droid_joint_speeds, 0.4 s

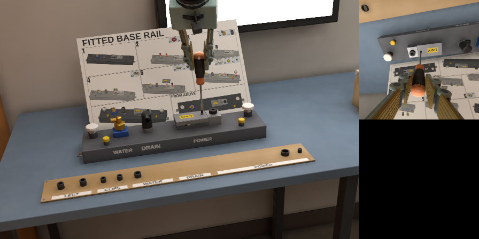R joints 59 34 104 -46 29 85, 369 -798 261, -12 -47 -88, 96 -27 1, 31. Torso joints 152. Base. Camera 604 395 677, -12 -89 -45, -98 17 -6

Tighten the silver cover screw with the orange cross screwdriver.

[-0.09, 0.11, -0.23, 0.12, 0.43, 0.51, 0.88, 0.000, 0.000, 0.000, 0.000]
